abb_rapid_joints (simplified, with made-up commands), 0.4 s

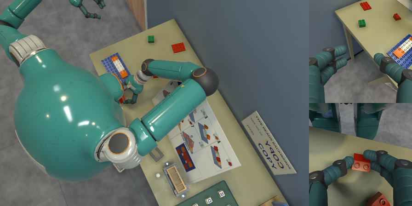R joints 106 29 -114 111 136 -43 -24, 195 14 27, -62 16 -77, 7 99 16, 20, tips 0 -19 144, 12 13 143, -12 23 147. L joints -5 60 32 118 103 -74 48, 377 365 169, 46 -62 -64, -81 -59 -1, 45, tips 0 31 146, 12 -31 146, -12 -30 147. Torso joints 466. Base. Camera 37 -369 1130, 22 23 -95, 73 -68 0
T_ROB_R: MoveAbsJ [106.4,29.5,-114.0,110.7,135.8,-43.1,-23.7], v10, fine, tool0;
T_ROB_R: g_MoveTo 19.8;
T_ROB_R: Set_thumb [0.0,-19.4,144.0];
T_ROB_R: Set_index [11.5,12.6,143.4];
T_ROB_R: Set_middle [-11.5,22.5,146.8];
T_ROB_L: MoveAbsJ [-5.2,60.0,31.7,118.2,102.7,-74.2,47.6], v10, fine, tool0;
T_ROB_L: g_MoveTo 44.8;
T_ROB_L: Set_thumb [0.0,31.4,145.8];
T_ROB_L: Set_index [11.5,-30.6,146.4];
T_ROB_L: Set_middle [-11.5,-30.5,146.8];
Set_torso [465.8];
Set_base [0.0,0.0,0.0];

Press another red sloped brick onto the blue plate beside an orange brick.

T_ROB_R: MoveAbsJ [108.0,30.0,-112.0,111.1,136.9,-44.7,-22.5], v50, fine, tool0;
T_ROB_R: g_MoveTo 3.1;
T_ROB_R: Set_thumb [0.0,-8.4,140.4];
T_ROB_R: Set_index [11.5,9.0,143.0];
T_ROB_R: Set_middle [-11.5,5.7,141.9];
